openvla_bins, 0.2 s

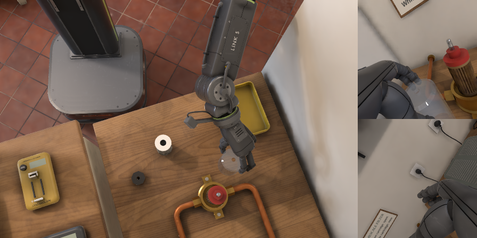R -360 -12 537, 93 35 -7, -34 93 13, 81, tips 13 -10 103, 18 89 104, 3 90 105, -11 90 102, -24 88 86. L 134 99 848, 1 56 83, -67 -61 42, 53, tips 13 -6 104, 20 -72 106, 5 -71 105, -8 -36 47, -18 -35 43. Base. Camera 960, 0 -25 -97

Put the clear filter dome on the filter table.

128 128 128 128 128 128 255 128 128 128 128 128 128 128 128 128 128 128 128 128 128 128 129 129 132 128 126 128 121 128 128 128 128 128 128 128 128 128 128 128 128 128 128 128 128 128 128
